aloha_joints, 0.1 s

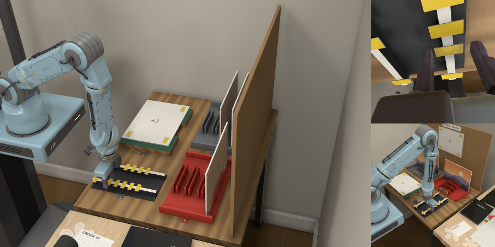R joints 11 53 3 132 28 -7 -34, 411 -52 39, 0 0 -100, 0 -100 0, 44. Torso joints 580. Base. Camera 1089 -1114 1181, -27 75 -60, 95 31 -4
[0.197, 0.922, 0.057, 2.311, 0.485, -0.114, -0.594, 0.61, 0.580, 0.000, 0.000, 0.000]

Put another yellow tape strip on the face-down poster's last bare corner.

[0.201, 0.928, 0.058, 2.308, 0.484, -0.119, -0.594, 0.61, 0.580, 0.000, 0.000, 0.000]
